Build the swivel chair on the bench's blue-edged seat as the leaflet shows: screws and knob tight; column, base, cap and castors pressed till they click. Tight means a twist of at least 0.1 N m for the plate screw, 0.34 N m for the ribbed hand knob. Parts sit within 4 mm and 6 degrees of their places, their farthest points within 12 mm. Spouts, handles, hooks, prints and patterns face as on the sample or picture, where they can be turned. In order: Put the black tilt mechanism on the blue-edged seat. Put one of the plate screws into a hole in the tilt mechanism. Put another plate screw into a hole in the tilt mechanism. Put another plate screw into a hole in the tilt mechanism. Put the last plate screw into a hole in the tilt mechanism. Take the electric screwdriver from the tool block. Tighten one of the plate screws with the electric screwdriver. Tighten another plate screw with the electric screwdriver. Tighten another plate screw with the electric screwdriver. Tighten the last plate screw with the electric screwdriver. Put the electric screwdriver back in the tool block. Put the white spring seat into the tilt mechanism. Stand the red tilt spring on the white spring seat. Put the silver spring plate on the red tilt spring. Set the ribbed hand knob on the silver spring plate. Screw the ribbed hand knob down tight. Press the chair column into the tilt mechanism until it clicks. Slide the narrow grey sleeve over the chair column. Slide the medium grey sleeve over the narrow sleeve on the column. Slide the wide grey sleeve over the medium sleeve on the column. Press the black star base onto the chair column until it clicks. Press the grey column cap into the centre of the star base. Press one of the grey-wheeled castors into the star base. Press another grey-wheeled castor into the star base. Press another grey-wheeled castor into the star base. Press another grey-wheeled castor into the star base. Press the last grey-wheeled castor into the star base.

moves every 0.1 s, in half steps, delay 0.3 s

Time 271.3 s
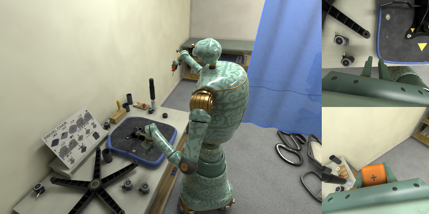C535 R521671673458565563574485566042e597673605 L470732447480597510560504580018e529690389

R420536336490456494500e464508491
R445526367491466493500e472506491
R468516410495476496500e480502493
R487506454497488499500e492500498
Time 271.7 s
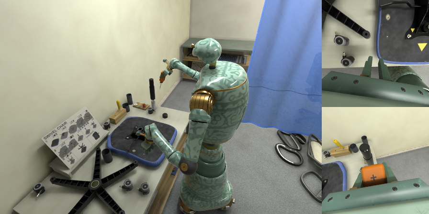C535 R491683634442573537543489590042e586676602 L470732447480597510560504580018e529690389

hold
hold
R501498502500500500500
hold
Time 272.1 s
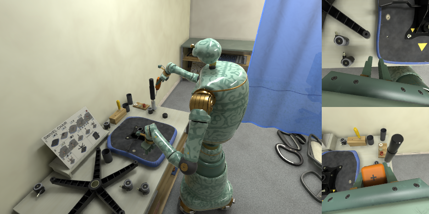C535 R483688614439576523525491596042e582677601 L470732447480597511560504580018e529690389

R491500473499494498500
R472502428497482499500
R459506394495476499500
R456506382495474499500
